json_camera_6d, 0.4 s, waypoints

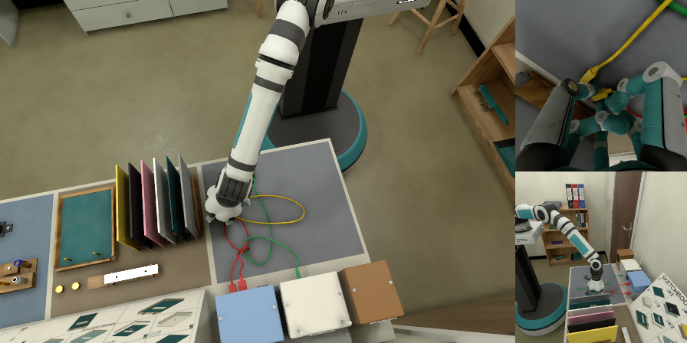R -112 113 946, -24 34 91, -11 92 -37, 16, tips 0 -20 146, 26 -8 108, 8 11 147, -9 12 147, 20 6 93. Base. Camera 927, -4 -40 -91
{"arm": {"position": [-0.112, 0.113, 0.946], "rotation": [0.965, 0.185, 0.185, -0.106, 0.923, -0.370], "gripper": 0.016, "thumb": [0.000, -0.020, 0.146], "index": [0.026, -0.008, 0.108], "middle": [0.008, 0.011, 0.147], "ring": [-0.009, 0.012, 0.147], "little": [0.020, 0.006, 0.093]}, "base": [0.000, 0.000, 0.000]}

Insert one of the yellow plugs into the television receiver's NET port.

{"arm": {"position": [-0.112, 0.116, 0.952], "rotation": [0.965, 0.185, 0.185, -0.106, 0.922, -0.372], "gripper": 0.022, "thumb": [0.000, -0.019, 0.146], "index": [0.026, -0.008, 0.109], "middle": [0.015, 0.017, 0.150], "ring": [-0.009, 0.012, 0.147], "little": [0.020, 0.007, 0.093]}, "base": [0.000, -0.001, 0.000]}
